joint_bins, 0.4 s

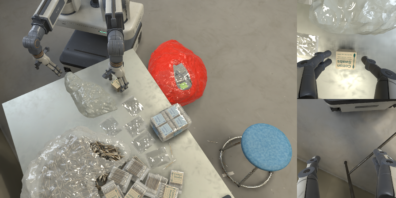R joints -5 91 13 0 -91 -85, 482 -131 384, 0 0 -100, 0 100 0, 126, tips 0 -75 146, 12 74 147, -12 74 147. L joints 23 109 127 6 -104 41, 556 356 557, 12 -6 -99, -47 -88 0, 74, tips 0 46 145, 12 -45 146, -12 -45 146. Torso joints 112. Camera 1152 691 1597, -47 -13 -88, -27 96 0

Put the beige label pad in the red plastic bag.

128 128 128 128 128 128 255 128 128 128 128 128 128 128 128 128 128 128 128 128 128 128 114 128 120 128 128 137 128 128 137 128 128
